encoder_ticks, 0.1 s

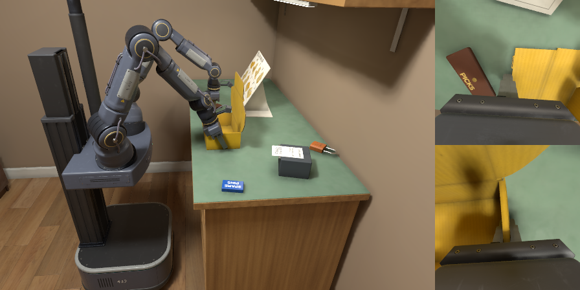R joints -32 34 -19 113 -48 20 56, 505 -111 22, 45 0 -89, 1 -100 0, 9. L joints -8 34 -18 93 -13 52 1, 497 276 15, 0 1 -100, 2 -100 -1, 0. Torso joints 425. Base. Camera 356 -1161 626, 10 86 -50, 99 -10 2
1682,2430,1833,3330,1504,2280,2684,9,1960,2434,1839,3104,1901,2645,2064,0,425,0,0,2048

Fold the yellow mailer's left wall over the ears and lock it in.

1653,2445,1795,3340,1475,2244,2725,7,1952,2422,1841,3100,1903,2663,2066,0,425,0,0,2048
